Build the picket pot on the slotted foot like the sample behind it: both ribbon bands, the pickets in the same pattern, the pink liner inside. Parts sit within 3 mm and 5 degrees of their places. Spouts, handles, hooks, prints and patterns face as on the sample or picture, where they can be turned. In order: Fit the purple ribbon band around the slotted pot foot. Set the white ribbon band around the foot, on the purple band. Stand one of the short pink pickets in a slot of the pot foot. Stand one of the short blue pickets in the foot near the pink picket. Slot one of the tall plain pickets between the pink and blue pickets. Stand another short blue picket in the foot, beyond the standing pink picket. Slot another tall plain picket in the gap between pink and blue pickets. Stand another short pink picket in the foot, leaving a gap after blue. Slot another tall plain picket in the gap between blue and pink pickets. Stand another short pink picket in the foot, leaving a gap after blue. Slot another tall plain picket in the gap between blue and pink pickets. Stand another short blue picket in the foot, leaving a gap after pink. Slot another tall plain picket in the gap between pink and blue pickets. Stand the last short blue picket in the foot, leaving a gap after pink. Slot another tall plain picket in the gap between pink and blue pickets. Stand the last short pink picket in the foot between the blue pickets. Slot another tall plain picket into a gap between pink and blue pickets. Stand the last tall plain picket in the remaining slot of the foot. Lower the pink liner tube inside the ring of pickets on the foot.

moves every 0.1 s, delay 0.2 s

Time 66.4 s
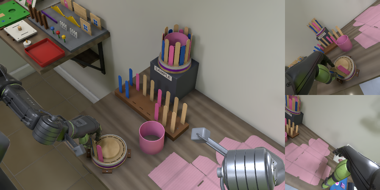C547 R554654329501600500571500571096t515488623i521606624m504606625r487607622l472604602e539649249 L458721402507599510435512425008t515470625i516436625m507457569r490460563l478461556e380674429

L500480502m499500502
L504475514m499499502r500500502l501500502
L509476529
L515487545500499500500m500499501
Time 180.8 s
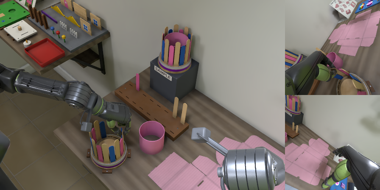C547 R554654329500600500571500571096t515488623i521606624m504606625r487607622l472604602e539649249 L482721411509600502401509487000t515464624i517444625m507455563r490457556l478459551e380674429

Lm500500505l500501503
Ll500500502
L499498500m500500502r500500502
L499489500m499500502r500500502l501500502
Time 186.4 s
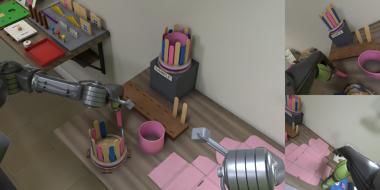C547 R554654329500600500571500571096t515488623i521606624m504606625r487607622l472604602e539649249 L476716432503599510471510405000t515461624i517449625m506455563r490458556l478458551e395674428

hold
L500502499499500500500
hold
hold
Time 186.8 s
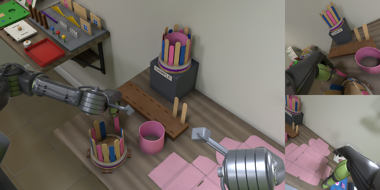C547 R554654329500600500571500571096t515488623i521606624m504606625r487607622l472604602e539649249 L476717429502600509473509404000t515461624i517449625m506455563r490457556l478458551e396675428

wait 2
L496502492
L494503485
L494504486
L495504491
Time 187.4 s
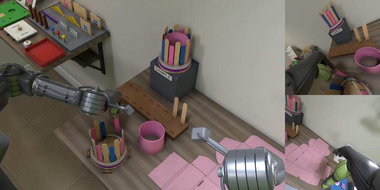C547 R554654329500600500571500571096t515488623i521606624m504606625r487607622l472604602e539649249 L475717427502600509473509404000t515461624i517449625m506455563r490457556l478458551e396676428

L497503495
hold
hold
hold
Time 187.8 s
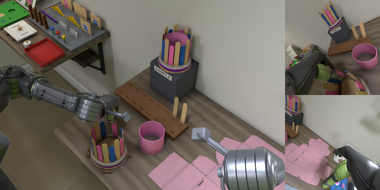C547 R554654329500600500571500571096t515488623i521606624m504606625r487607622l472604602e539649249 L474718423502600509473509404000t515461624i517449625m506455563r490457556l478458551e396677427

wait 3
L499501500
L499501501
hold
L499502500
L499504500
L499506500
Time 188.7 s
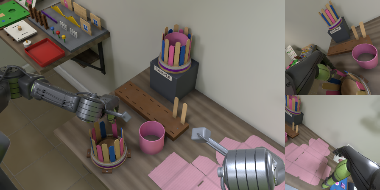C547 R554654329500600500571500571096t515488623i521606624m504606625r487607622l472604602e539649249 L474719424502600509473509404000t515461624i517449625m506455563r490457556l478458551e396677427

L499505500
hold
hold
Lt502490497
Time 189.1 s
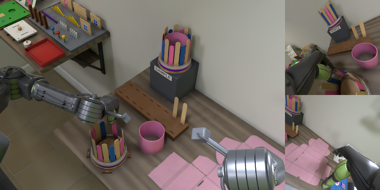C547 R554654329500600500571500571096t515488623i521606624m504606625r487607622l472604602e539649249 L474720424502600509473509404000t515461624i517449625m506455563r490457556l478458551e396678427

L499502499
L500505499
L500510499500500501500
L500513500
L499513500
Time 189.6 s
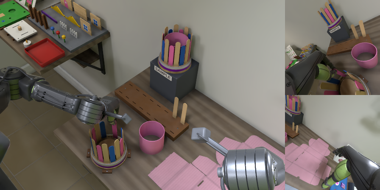C547 R554654329500600500571500571096t515488623i521606624m504606625r487607622l472604602e539649249 L474722424502600509473509404000t515460624i517449626m506455563r490457556l478458551e396679427

L498511500
L498508500
L499506500
hold
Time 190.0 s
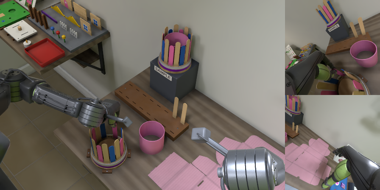C547 R554654329500600500571500571096t515488623i521606624m504606625r487607622l472604602e539649249 L474725424502600509473509404000t515460624i517449626m506455563r490457556l478458551e396680426

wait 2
Lt501495498i501505498
Lt499500500i500501500
Lt500502500i500498500
Lt500504500i499496500
Lt501510500i499489499m500501503r500501502l500501501
